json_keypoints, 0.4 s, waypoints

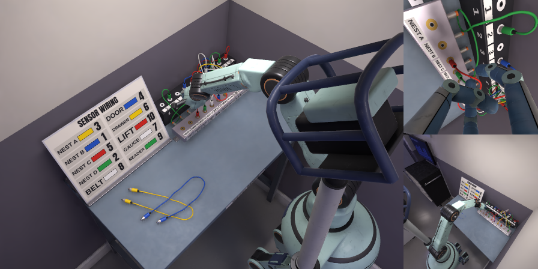R 621 -2 145, 45 -23 -86, 58 -66 48, 26, tips 0 29 102, 15 8 146, -15 8 147. Base. Camera -89 673 1240, 41 -43 -80, -72 -70 0
{"arm": {"points": [567.5, 25.8, 248.1, 608.2, 13.5, 133.6, 634.7, -17.0, 155.5], "thumb": [0.0, 28.5, 102.0], "index": [15.1, 8.4, 146.3], "middle": [-14.9, 8.4, 146.8]}, "base": [0.0, 0.0, 0.000]}

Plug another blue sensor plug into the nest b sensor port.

{"arm": {"points": [515.8, 121.9, 248.4, 534.2, 144.2, 129.6, 555.6, 103.7, 134.3], "thumb": [0.0, 28.4, 102.1], "index": [15.9, 9.2, 145.9], "middle": [-15.1, 8.5, 146.9]}, "base": [-0.1, 0.0, 0.000]}
